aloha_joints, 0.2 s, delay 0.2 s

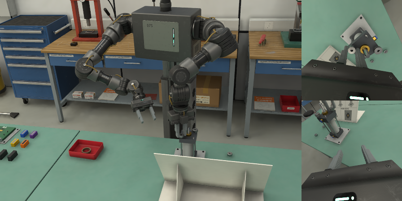R joints 65 18 -124 116 32 -55 -116, 453 53 128, 60 63 -50, 73 -69 0, 58. L joints 102 29 -125 86 -61 12 13, 579 284 170, 0 0 -100, -71 70 0, 23. Torso joints 802. Camera 1760 750 1018, -79 -41 -47, -43 90 -6
[1.773, 0.498, -2.189, 1.507, -1.059, 0.208, 0.230, 0.21, 1.142, 0.314, -2.172, 2.022, 0.552, -0.953, -2.030, 0.53, 0.802]

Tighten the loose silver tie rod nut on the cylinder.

[1.782, 0.493, -2.210, 1.510, -1.041, 0.216, -0.731, 0.00, 1.142, 0.314, -2.172, 2.021, 0.552, -0.953, -2.030, 0.53, 0.802]
